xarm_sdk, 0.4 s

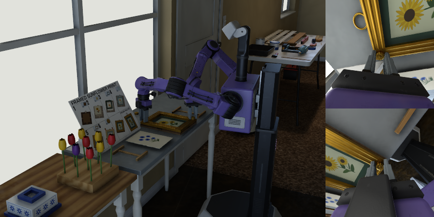R 314 21 44, 0 0 -100, -84 -54 1, 25. L 568 159 44, 0 0 -100, -85 52 0, 25. Base. Camera -247 2170 881, 31 -89 -34, -94 -33 0
right.set_servo_cartesian([314.2, 20.6, 44.1, 179.7, 0.0, -57.4])
right.set_gripper_position(224)
left.set_servo_cartesian([568.1, 158.8, 44.2, -180.0, -0.1, -121.5])
left.set_gripper_position(222)
base.move(0.0, 0.0, 0.0)

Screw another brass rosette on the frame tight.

right.set_servo_cartesian([315.5, 20.6, 44.7, 179.8, 0.0, -111.2])
right.set_gripper_position(115)
left.set_servo_cartesian([566.3, 158.8, 44.5, -179.9, 0.0, -175.2])
left.set_gripper_position(110)
